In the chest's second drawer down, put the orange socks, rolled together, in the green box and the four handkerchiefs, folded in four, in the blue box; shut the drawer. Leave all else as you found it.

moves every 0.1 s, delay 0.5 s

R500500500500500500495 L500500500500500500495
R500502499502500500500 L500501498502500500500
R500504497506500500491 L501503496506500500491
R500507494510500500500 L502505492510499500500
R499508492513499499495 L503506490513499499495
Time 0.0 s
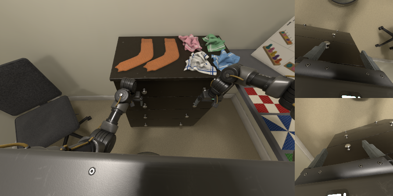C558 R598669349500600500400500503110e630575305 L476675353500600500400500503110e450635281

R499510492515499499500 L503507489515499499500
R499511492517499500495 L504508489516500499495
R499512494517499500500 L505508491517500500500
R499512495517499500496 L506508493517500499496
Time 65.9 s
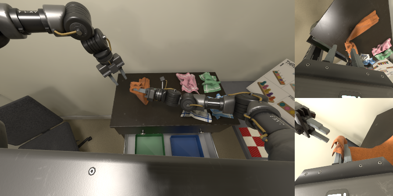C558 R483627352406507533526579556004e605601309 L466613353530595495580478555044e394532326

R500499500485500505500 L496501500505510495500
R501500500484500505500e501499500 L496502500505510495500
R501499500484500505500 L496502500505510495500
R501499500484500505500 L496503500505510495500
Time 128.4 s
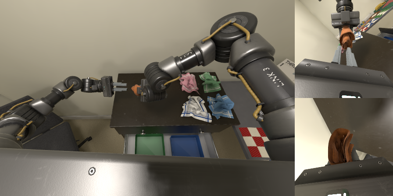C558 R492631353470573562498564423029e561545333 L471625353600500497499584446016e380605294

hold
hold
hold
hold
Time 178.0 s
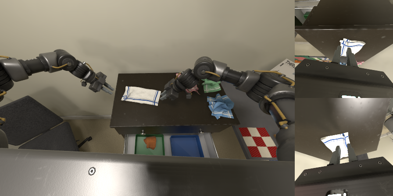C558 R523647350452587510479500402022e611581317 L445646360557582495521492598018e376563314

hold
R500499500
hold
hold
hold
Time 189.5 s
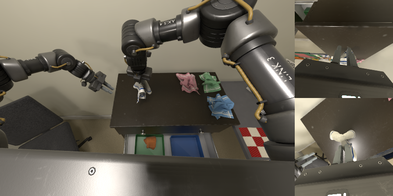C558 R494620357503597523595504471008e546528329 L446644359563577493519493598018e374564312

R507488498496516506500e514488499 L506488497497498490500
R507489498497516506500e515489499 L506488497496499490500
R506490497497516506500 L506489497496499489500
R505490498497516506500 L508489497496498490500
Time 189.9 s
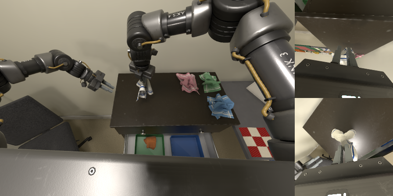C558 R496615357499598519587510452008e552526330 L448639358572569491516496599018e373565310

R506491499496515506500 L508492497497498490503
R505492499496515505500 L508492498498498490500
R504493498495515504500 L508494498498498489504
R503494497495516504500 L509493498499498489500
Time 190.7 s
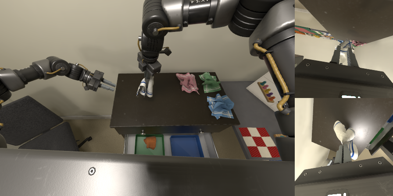C558 R501607355490599510554514417002e563523330 L454631356590544491510500599022e370572306

R503494498495516504500e510491497 L513494498499498488500
R502494498495515504500e508494498 L513494498499498488500
R502495497495514504500e511499499 L512495497500497489504
R502496498495514504500 L511496498499498490500
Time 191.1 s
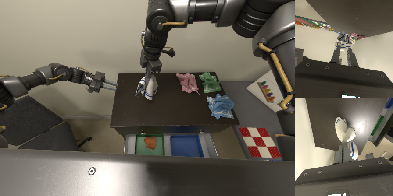C558 R502605355487599506535511407002e567524331 L458629356595531492508500600025e370578303

R502496499496512503500 L510496498499498491500
R502496499497510503500 L509496499499499493500
R502497499497508502500 L507497499500499494500
R501498499498505501500 L504498499500499496500
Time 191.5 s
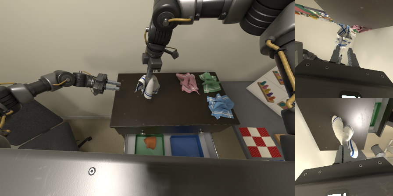C558 R503603354483598502514505401002e571522330 L463627355599515495505500600029e371586300

hold
L500499500
hold
hold
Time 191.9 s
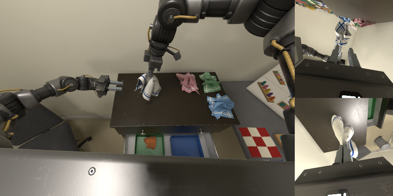C558 R504602353479598500498500400002e574523330 L467625355600504497503500600029e372591299

L500500500
hold
hold
hold
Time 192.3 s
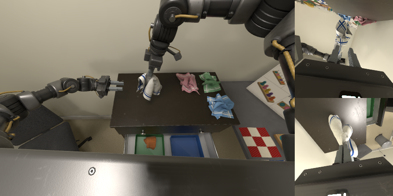C558 R504601353479598500497500400002e575524330 L467625354600503497503501600029e373592298

hold
R500500500
hold
hold
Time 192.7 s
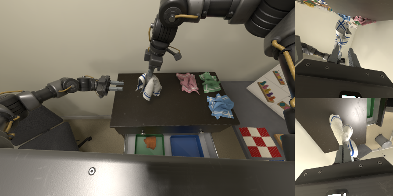C558 R504601353479598500498500400002e574524330 L467625354600503497503501600029e373591298

hold
hold
hold
hold
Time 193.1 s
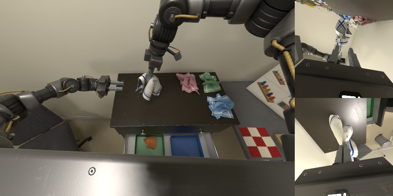C558 R504601353479598500498500400002e574524330 L467625354600503497503501600029e373591298

hold
L504501497501496499500
L508501493501491498496
L511502488501486497500
L511501487501482496495
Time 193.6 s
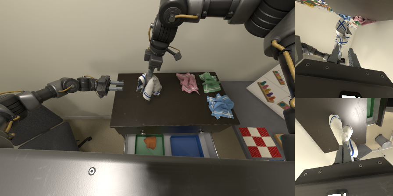C558 R504601353479598500498500400002e574524330 L467625354600503497503501600029e373591298

L513502486501480495500
L514502486501479495497e496521468
L514502487501481495500
L514502489501483496500
L514502492501488497500
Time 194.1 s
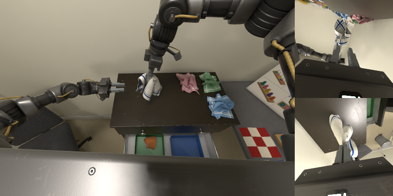C558 R504602353479598500498499400002e574524330 L470626352599501511489499599023e370598288

L513501495501492498500
L513500498
L513500501500498500497
L513499504500500500497
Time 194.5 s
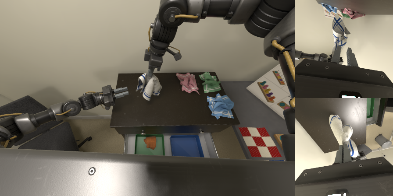C558 R504601353479598500498500400002e574524330 L476627346592493539461500592020e369606277

L513499506500500500497
L512498507
L511498507
L509498506
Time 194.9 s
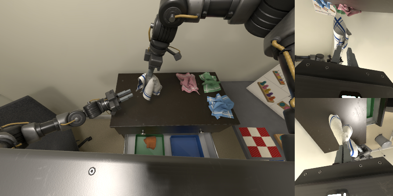C558 R504601353479598500498500400002e574524330 L481627345589491546454499589020e373611275

L508499505
hold
hold
L500500500
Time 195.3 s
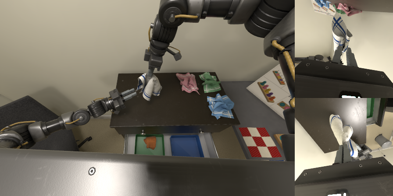C558 R504601353479598500498500400002e574524330 L486626347588491546454500589017e376613278

hold
hold
L500500500500500500483
hold
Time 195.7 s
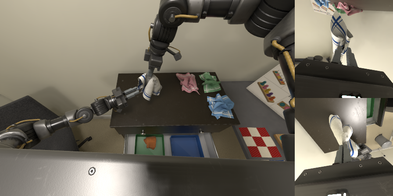C558 R504601353479598500498500400002e574524330 L488626349588491546454500589017e378613280

hold
hold
hold
hold
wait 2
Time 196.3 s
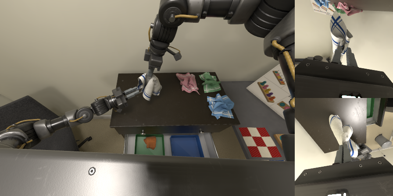C558 R504601353479598500498500400002e574524330 L488626349588491546454500589002e378614280

L499495500499501502500
L499490501498503505500
L497485501497504508500
L497484501497505509500
L497481501496506510500
L497478502496507511500
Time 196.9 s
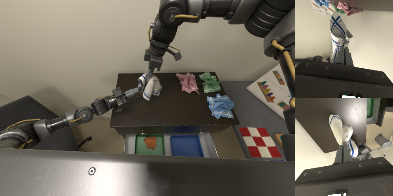C558 R504601353479598500498500400002e574524330 L488626349589492546454500589002e378613280

L496476502495507513500
L495476501495508513500
L495474501495508513500
R500500500500500500506 L495475501495508513500
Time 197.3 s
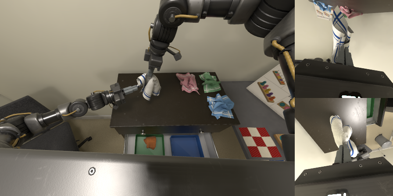C558 R504601353479598500498500400002e574524330 L487619350592505540460499592002e373604285

R501500500 L495474501495508514500e498459525
R503499499500500500523 L494474501496508514500
R509495499 L492472500497508514500
R515492499500500500510 L492471499497508514500
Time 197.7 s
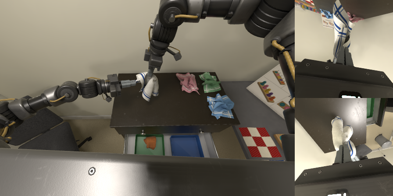C558 R504601353479598500498500400002e574524330 L485608350593525528471499596002e369591294

R517493499500500501500 L495473499498507511500
R515498499500500502500 L498478500499505508500
R512502499500500504500 L500483500499503506500
R509505499501500506500 L499484500499502505500
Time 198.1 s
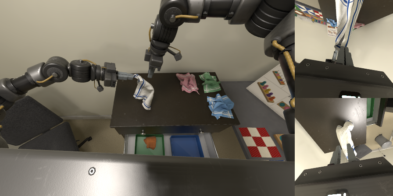C558 R506601353479598500498500400030e576523330 L482598350588543517481500598002e369576303

R508508499501500509500 L500485499499502504500
R508509499501500511500 L500485499500502504500
R508511499500500513500 L500485499500502504500
R507512498500500515500 L500485499500502504500
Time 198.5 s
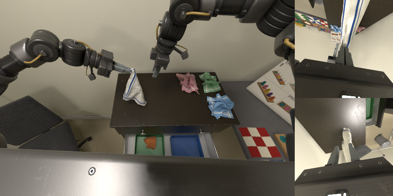C558 R511600353476597500498500400030e583524329 L481590351584553511487500599002e371565309

R506514498500500517500 L500487499500502503500
R505514498501500518500 L500488499500502503500
R505515498501500519500 L500488499499501503500
R504515498501500520500 L500488499499501503500
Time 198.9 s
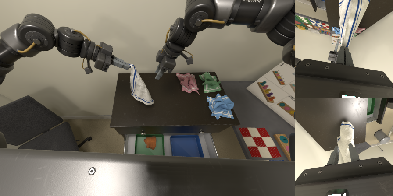C558 R514603353463593501498500400030e596531328 L481585350581557509489500599002e373559312

R505515498501501520500e534540479 L500489499500501502500
R504515498501501520500e529538479 L500490499500501502500
R503515498501500521500e525538478 L499491499500501502500
R503515498501500521500 L499491499500501502500
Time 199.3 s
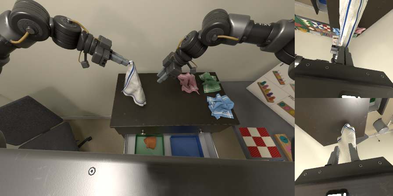C558 R516609352442581502498500400030e611545323 L480579350579561507491500600002e374554314

R504514499501500520500 L499491499500501502500
R504514498500500519500 L500492499
R504512498501500518500 L500493499500501501500
R504511499501500517500 L500493500500501501500
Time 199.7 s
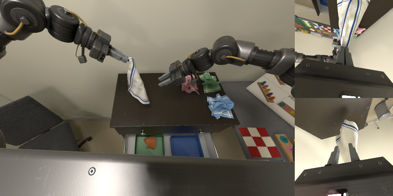C558 R517615351422563502497500400030e623560315 L480575350577563506492500600002e376550315

R504510499501500515500 L499494500
R503509499501500514500 L499494500500500501500
R503508499501501511500 L499495499500500502500
R502506498500500509500 L500495499
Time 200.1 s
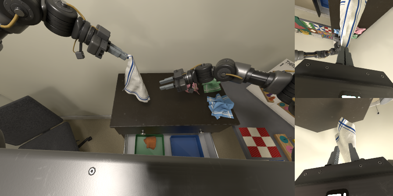C558 R519621351407537503497500400030e628575307 L480572349576565505494500600002e377547316

R502503499500500505500 L501497499499501501500
hold
hold
L499500500
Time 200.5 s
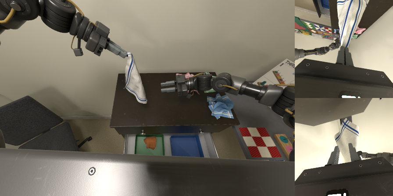C558 R521625350402521504497501400030e629585302 L480570349574567505494500600002e378545317

hold
hold
hold
hold
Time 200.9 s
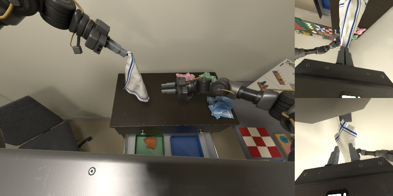C558 R521625350402518503497501400030e629587301 L480569349574567504495501600002e378544317

hold
hold
hold
hold
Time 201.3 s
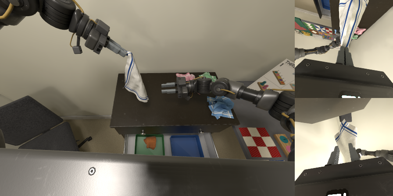C558 R521625350402518503497501400030e629587301 L480569349574567504495501600002e378544317

hold
hold
hold
hold
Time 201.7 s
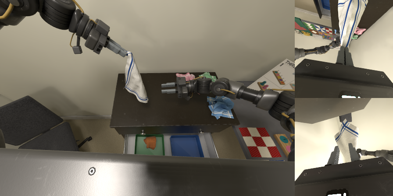C558 R521625350402518503497501400030e629587301 L480569349574567504495501600002e378544317

hold
hold
hold
hold
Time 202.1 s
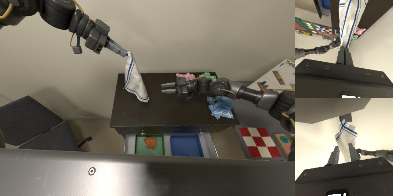C558 R521625350402518503497501400030e629587301 L480569349574567504495501600002e378544317

hold
hold
hold
hold
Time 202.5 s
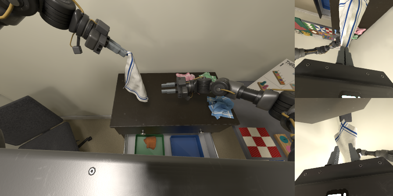C558 R521625350402518503497501400030e629587301 L480569349574567504495501600002e378544317

hold
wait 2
L500500500505504500500
L500500500510509500500
L500500500515513500500
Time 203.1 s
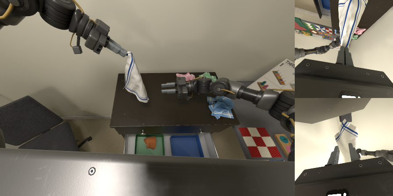C558 R521625350402518503497501400030e629587301 L480569349574567504495501600002e378544317

L500500500518516501500e497494498
L500500499522520501500
L500499499525522501500
L500499499527524501500
L500500500529525501500
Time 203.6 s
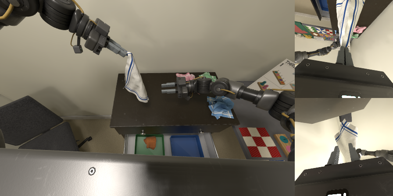C558 R521625350402518503497501400030e629587301 L480569349574567504505489599002e378544317

L500500500530527502500
L500500500531528502500
L500499500532529502500
L500500500533530501500
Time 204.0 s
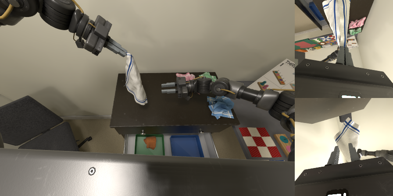C558 R521625350402518503497501400030e629587301 L480569349574567504532459585002e377542316

L500500500534530501500
L500500500534530501500
L499500499534531502500
L500499499534531502500e498493498
